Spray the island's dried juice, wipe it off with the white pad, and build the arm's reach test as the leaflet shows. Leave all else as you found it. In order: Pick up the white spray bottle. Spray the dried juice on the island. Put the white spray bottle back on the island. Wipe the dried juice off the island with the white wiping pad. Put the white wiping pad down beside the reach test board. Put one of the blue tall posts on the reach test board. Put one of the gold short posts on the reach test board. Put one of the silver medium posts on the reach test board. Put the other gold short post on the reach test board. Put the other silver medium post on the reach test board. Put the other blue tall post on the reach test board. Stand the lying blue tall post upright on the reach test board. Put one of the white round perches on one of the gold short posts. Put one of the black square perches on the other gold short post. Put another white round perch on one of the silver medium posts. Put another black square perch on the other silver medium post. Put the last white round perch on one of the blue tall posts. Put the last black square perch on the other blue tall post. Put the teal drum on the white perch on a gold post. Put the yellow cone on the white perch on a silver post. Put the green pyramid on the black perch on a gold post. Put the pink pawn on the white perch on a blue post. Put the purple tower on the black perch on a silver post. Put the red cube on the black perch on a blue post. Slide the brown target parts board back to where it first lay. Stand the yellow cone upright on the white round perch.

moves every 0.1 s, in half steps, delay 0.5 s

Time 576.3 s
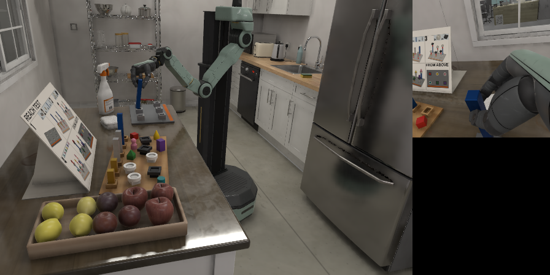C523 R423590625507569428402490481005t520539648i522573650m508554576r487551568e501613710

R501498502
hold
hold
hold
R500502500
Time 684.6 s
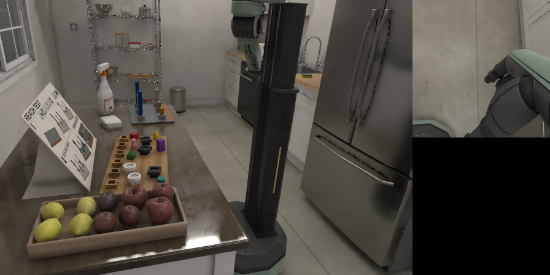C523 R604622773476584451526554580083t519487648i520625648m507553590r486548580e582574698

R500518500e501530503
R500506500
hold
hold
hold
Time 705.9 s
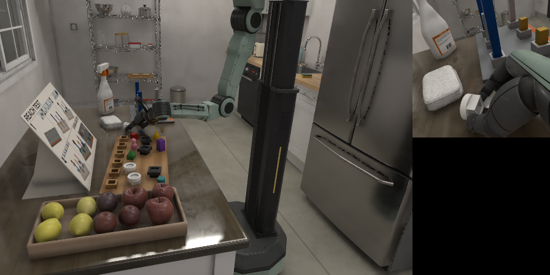C523 R417633589425565511514500599014t521532649i521577650m508554576r486552568e526607603

R500494500t500493500i499509500m500498504r500498505
R500474500t499491500i499511499m500499504r500499506
R500452500t499490500i500511499m500499510r500499506
R500444500i500508500r500499506
R500450500t500497500i500504500m500500507r500498505
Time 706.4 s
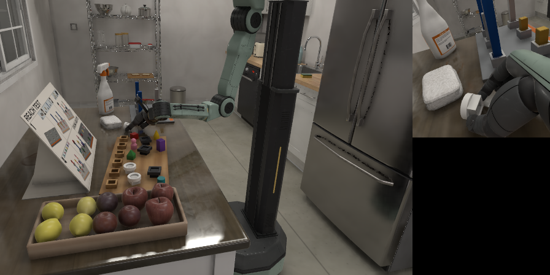C523 R417633589425565511514500599017t521530649i521579651m508554577r486552568e526607603

R500470500500500500500
hold
Rr500500501
hold
R500496500t500499500i500501500
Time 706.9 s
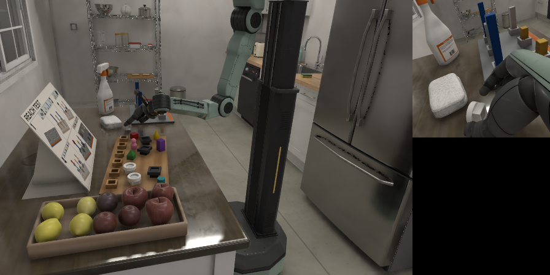C523 R417624589425565510514500599035t520518649i520593650m508552586r486550576e525607603

R500476500500496500500t500495500i500505500
R498456499502490501500t500493500i500507500
R496452499504480499500
R496458501506468500500
R496466501506464500500
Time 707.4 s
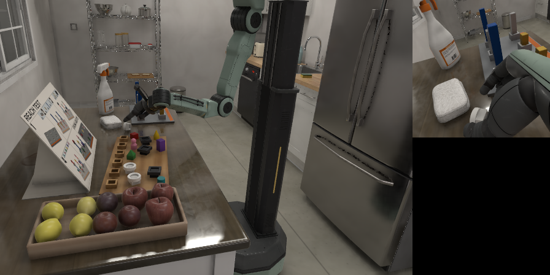C523 R417620589425565510514500599037t520518649i520594650m508552589r486548580e525606602

R496474501506464500500
R496482501506464500500
R495486503506464500500
R495488503506464500500
R497492503506464500500
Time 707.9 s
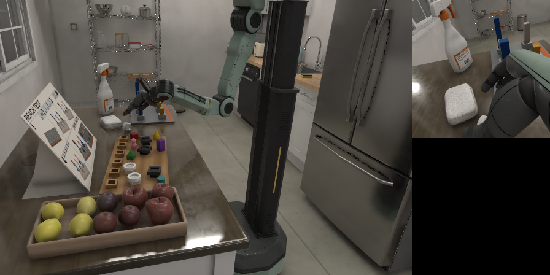C523 R416610588424565500498497600047t520511649i520601650m508552589r486548580e527608605

R497494503506462502500
R495494503506462502500
R494496504506464500500
R494498504506464500500
R495502503504464499500
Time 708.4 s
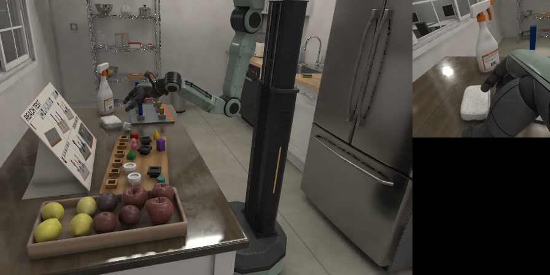C523 R415605587429567479464491593047t520511649i520601650m508552589r486548580e535610613

R495500503504464499500
R494500504506464500500
R494502504507464498500
R493504502507464498500
R493502502506464500500
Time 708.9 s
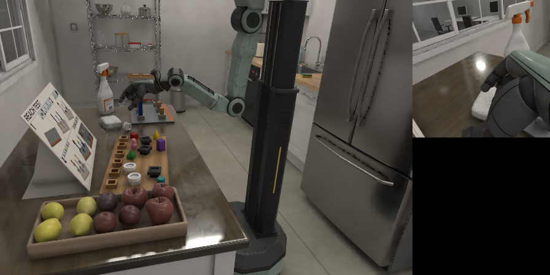C523 R414604587441570459433486573047t520511649i520601650m508552589r486548580e542611618

R495502503506464500500
R495504503506464500500
R492506504504464499500
R492508504505464497500
R493506502507464498500
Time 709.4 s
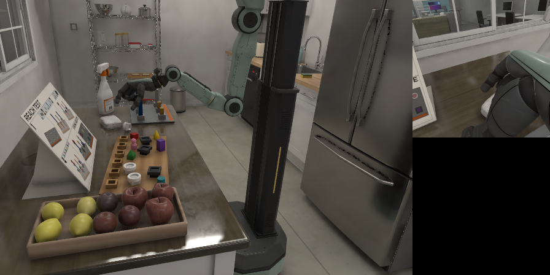C523 R413605587459573446412484545047t520511649i520601650m508552589r486548580e540611619

R493506502507464498500
R493506502507464498500
R496506501506464500500
R496508501506464500500
R493510502507464498500
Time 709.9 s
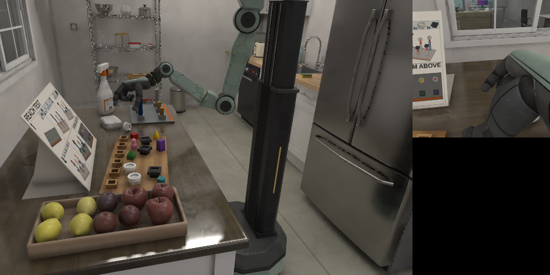C523 R412606588480577439402483511047t520511649i520601650m508552589r486548580e530609621

R493510502507464498500
R494508500507464498500
R494508500507464498500
R494510500507464498500
R494512500506464500500
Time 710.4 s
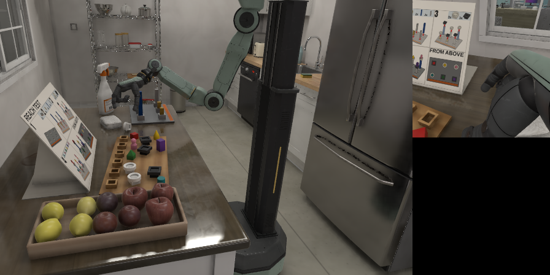C523 R412608588502581441405483475047t520511649i520601650m508552589r486548580e516606625

R496510499506464500500
R496510499507464498500
R496512499507464498500
R496514499506464500500
R496514499506464500500
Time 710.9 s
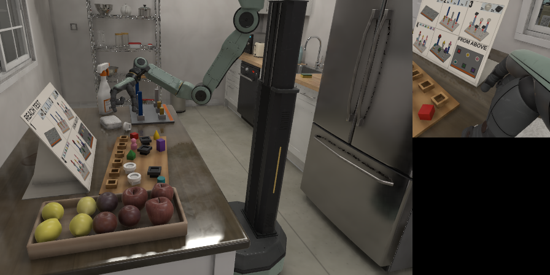C523 R411612589522584451419488442047t520511649i520601650m508552589r486548580e500598627

R496512499509464499500
R496514499509464499500
R496516499506466500500
R496516499506468500500
R498516499506474500500
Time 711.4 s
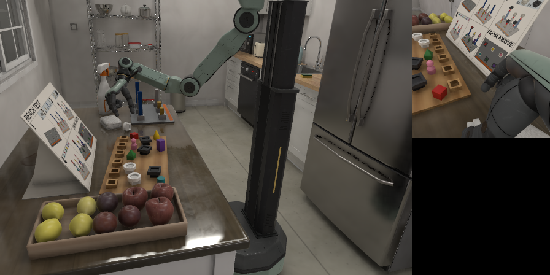C523 R411615589538586467445492417047t520511649i520601650m508552589r486548580e485589627

R500514500504484501500
R500508500502492501500
hold
hold
hold
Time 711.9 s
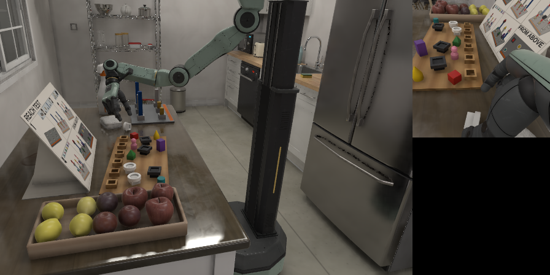C523 R410620590547587487476498403047t520511649i520601650m508552589r486548580e472576624

R499514497t500503500i500498500
R499528497499502502500t500506500i500495500
R499532497i500495500
R500532500t500505500i500495500
R500530500t500504500i500495500
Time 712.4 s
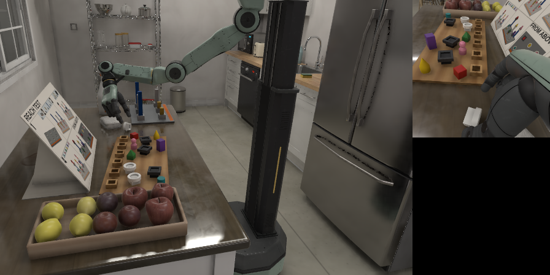C523 R410622590548587492484500401047t520511649i520601650m508552589r486548580e469572623

R500528500t500504500i500495500
R500516500t500504500i500495500
R500504500t500504500i500495500
Rt500504500i500495500
Rt500504500i500496500
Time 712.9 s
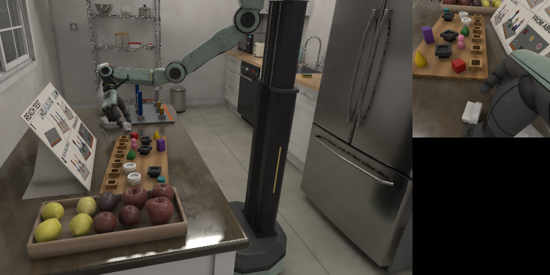C523 R410628589547588492483500401038t520516649i520596650m508552589r486548580e469572623

Rt500504500i500496500
Rt500504500i500496500m500500501
Rt500504500i500496500
Rt500502500i500498500
Rt500509498i501492498m500500497r500500498
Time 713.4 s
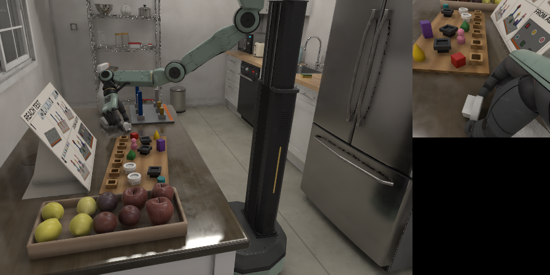C523 R410632589547588492483500401029t520522649i520588650m508552589r486548580e468571623

Rt501515496i502485496m500499496r500500496
Rt501518496i502483496
Ri502483496m500500496r500500496
Rm500500496r500500497
Rm500500496r500500497
R500496500m500500496r500501497
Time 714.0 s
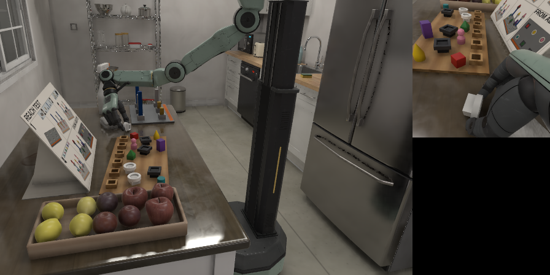C523 R410632589547588492483500401023t520526649i520584650m508552589r486548579e468571623

R500478500501500503500
R502462501501500504500m500500496r500501497
R504468499502500513500
R507480498504500520500m500501498r500501497
R511486499503500524500
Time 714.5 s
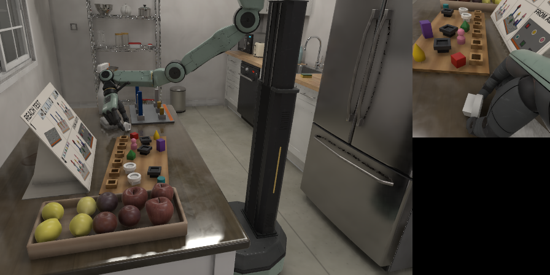C523 R410632589547588492483500401021t519527648i520583649m508551582r486548573e468571623

R513486500503500528500m500502499r500502498
R513488500505500531500
R513488500506498533500
R513490498506498533500
R511492497506500533500
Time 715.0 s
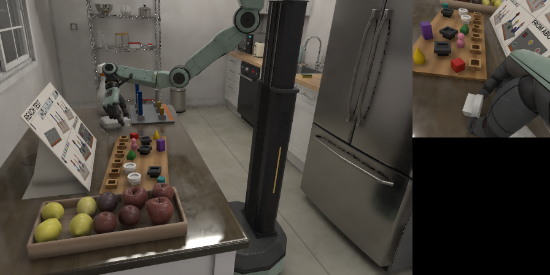C523 R410626589538592494483500401021t519527648i520583649m508552577r486550569e475579622

R511494497505500535500
R511494497505500535500
R511496497505500535500
R511498497505500535500
R512500495505500535500
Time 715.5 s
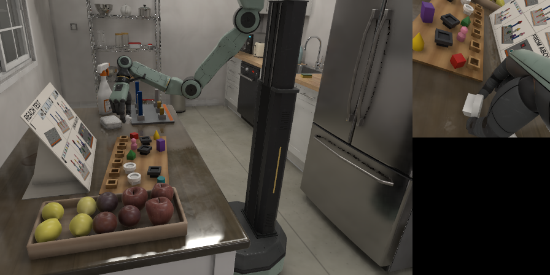C523 R412622589507600499483500401022t519527648i520583649m508554576r486552567e489592621

R510500495505498535500
R510502495505498535500
R508504494505500535500
R508508494505500535500
R508510494505500535500
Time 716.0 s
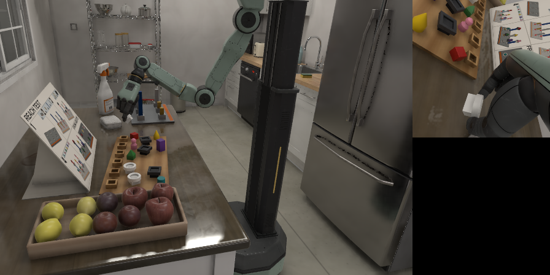C523 R414621589473596504483500401022t519527648i520583649m508554576r486552567e507602620

R508510494505500535500
R509514492505500537500
R507518492505500537500
R505522491506500533500
R503524490505498529500
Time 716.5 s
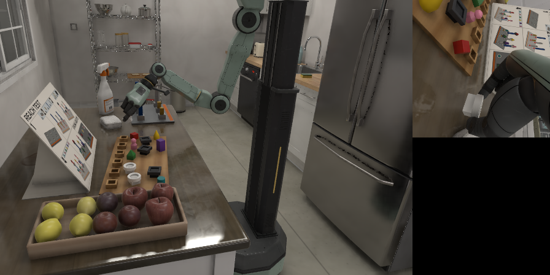C523 R415621588442581509484500401022t519527648i520583649m508554576r486552567e526608619

R501524492502498520500
R501522496501500511500
hold
R500504500499500502500
hold
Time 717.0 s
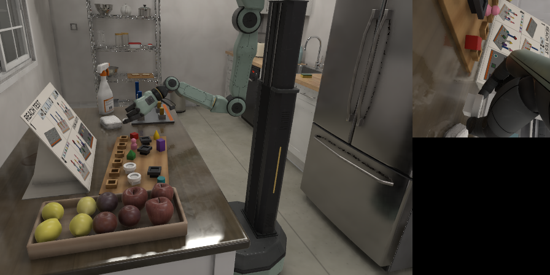C523 R415624586419557513484500401022t519527648i520583649m508554576r486552567e545611620

hold
R502508501495500503500
R503516503492500504500
R504518506494500504500
R503516503
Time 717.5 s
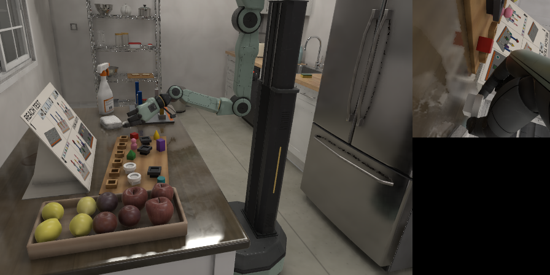C523 R415628585413548514484499401022t519527648i520583649m508554576r486552567e551611621

R501512503
hold
R500500500498500499500t502518496
hold
hold
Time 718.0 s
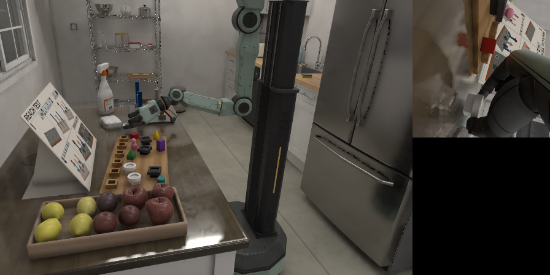C523 R416630585412546512484495401022t519527648i520583649m508554576r486552567e553611621

Rt502513497i502488497
R498502499t500504499i500496499
Rt499500500i500501500
R500500500t499499500
hold
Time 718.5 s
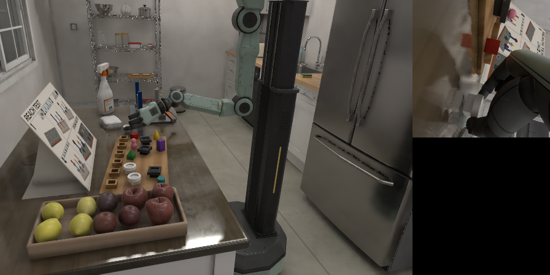C523 R416632585412547511484494401022t520527648i520583649m508554576r486552567e553611621

Rt500499500i500501500
R500498500t500497500i500503500
R500494500t500493500i500507500m500499504r500498504
R500480500t500491500i500510500m500499508r500497507
R500462500t500490500i500511500m500498509r500497508
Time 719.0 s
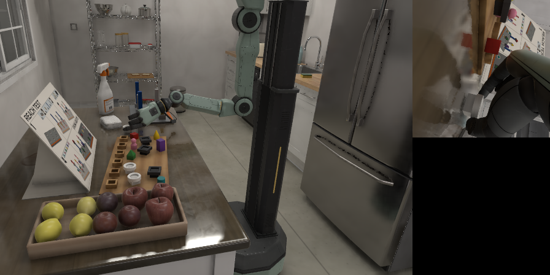C523 R416632585412547511484494401024t519526649i520585650m508554576r486552567e553611621

R500442500t500491500i500509500m500500507r500499507
R500424500m499500505r500500505
R500418500
R500422500m500500502r500500502
R498438499
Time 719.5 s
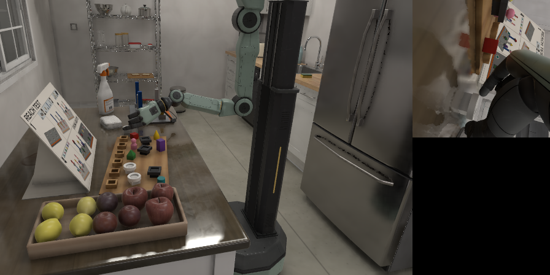C523 R416630585412546511484494401034t519519649i520592650m508553580r486550571e553611621

R498458499
R500476500
hold
hold
hold
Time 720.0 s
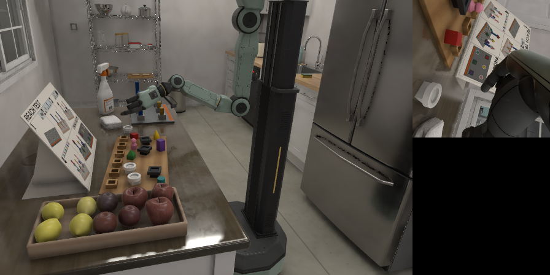C523 R416610585412546511484494401047t519510649i520601650m508552589r486549579e548611621

hold
hold
R500490500e500490500
R500474500e500474500
R500458500e498462499
R500452500e496458499
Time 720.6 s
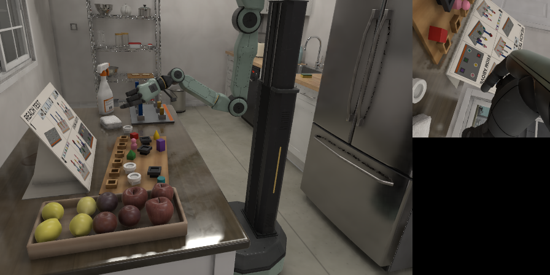C523 R416604585412547511484494401047t519510649i520601650m508552589r486549579e546611620

R500452500e496458499
R500458500e500460500
R500470500e504460501
Re506474502
hold
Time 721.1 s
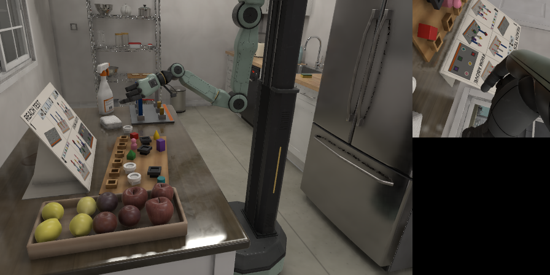C523 R416597585412546511484494401047t519510649i520601650m508552589r486549579e546606620

hold
hold
hold
hold
Rt500498500i501504501m499500505
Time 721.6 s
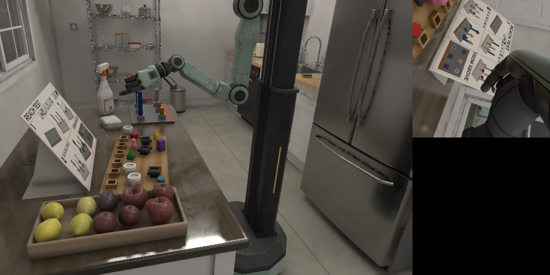C523 R416590585412547511484494401047t519510649i520601650m508552589r486549579e546596620

Rt500491501i504511501m499504524
Rt500483500i508519500m498530549
Rt501484500i507517499m500557551
Rt500486498i507509499m501566532
Ri504505499m502538510
Rm501520500
hold
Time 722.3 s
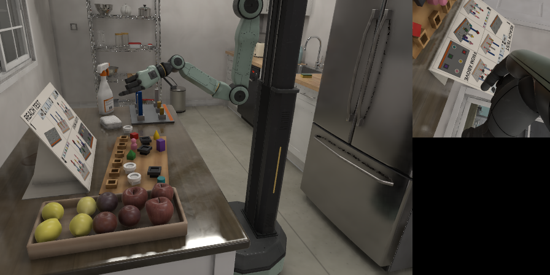C523 R416589585412547511484494401053t519507649i521606651m508552598r486549579e546596620

hold
hold
hold
R500480500497504497500t500506501i500496501m500498500
R498462499495508490500t500509501i500493501m500494500
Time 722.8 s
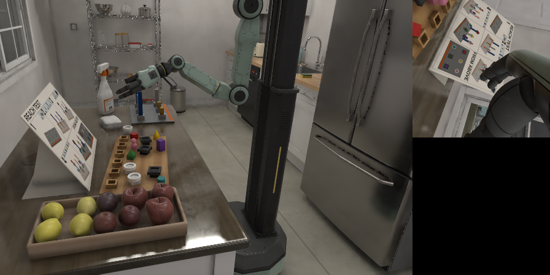C523 R416589585412547511484494401115t519487647i531625649m508620650r486549579e546596620

R496462499491512482500t500511501i500491500m500491500
R494470500486516479500t500511500i500491499m500490500
R494482500485518476500t500511500i500490500m500489501
R494492498483518474500t500511500i500490500m500489500
R494502498483518474500t500506500m500489500
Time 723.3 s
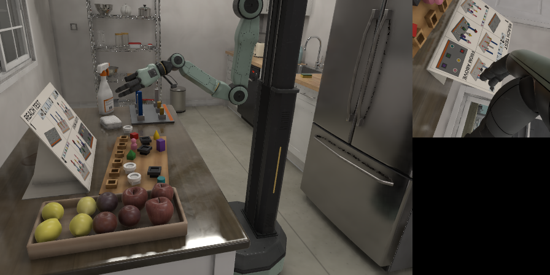C523 R416587585413548512482493402114t519490648i531623650m508624649r486549579e545596620

R494510500485520474500t500504500i500495500m500495500
R494516500485520474500t500501500i500499500m501500500
R494522500485518474500t500506500i500497500m500499500r500500499
R494528500483518474500t500501500i500498500r500500501
R493532502483518474500t500504500i500497500m500497500r500500499
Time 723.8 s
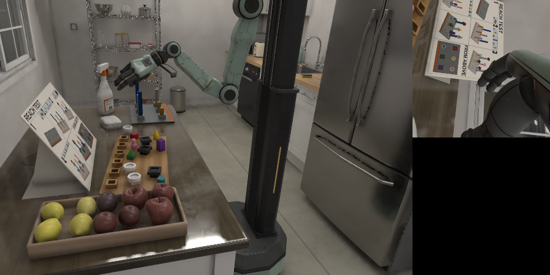C523 R415582585429568517464485408079t519508649i531606650m508607650r486549579e533595618

R493538502485518476500t500498500i500499500m500499500r500500501
R496544501485520474500
R496548501485520474500i500501500
R493552502485518476500
R493560502485518476500
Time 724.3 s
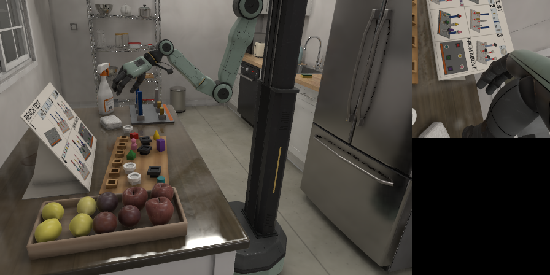C523 R414589586452586516444483419071t519512649i531602650m508603650r486548580e525593616

R493566502485518474500
R495574503485518476500
R495578503486518479500
R497570501490512486500
R498552499496504494500
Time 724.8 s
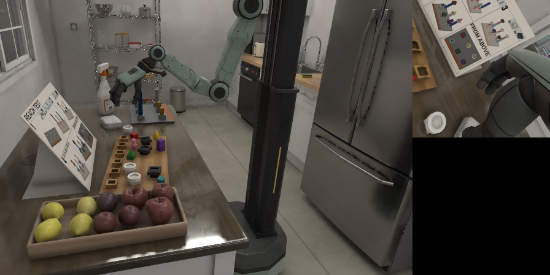C523 R414603586477597508427488433072t519511649i531602650m508602650r486549580e521592616

R500528500
hold
hold
hold
R504514501498502499500t500502500i500498500m500498500
